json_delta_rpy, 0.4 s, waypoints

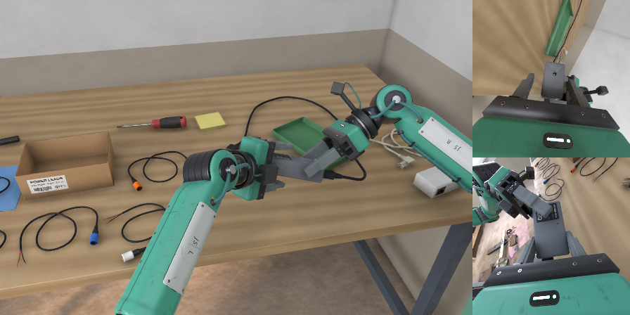R 486 -383 919, 40 75 -52, 66 -63 -40, 60. L 521 -346 924, -7 -90 -42, 11 -43 90, 70. Camera 169 187 1417, 53 -60 -60, -75 -66 -1

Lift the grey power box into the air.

{"right": {"position": {"x": -0.1, "y": 0.0, "z": 0.7}, "rotation": {"roll": 0.1, "pitch": -0.1, "yaw": 0.0}, "grip": 0.45}, "left": {"position": {"x": -0.4, "y": -0.7, "z": 0.7}, "grip": 0.27}}
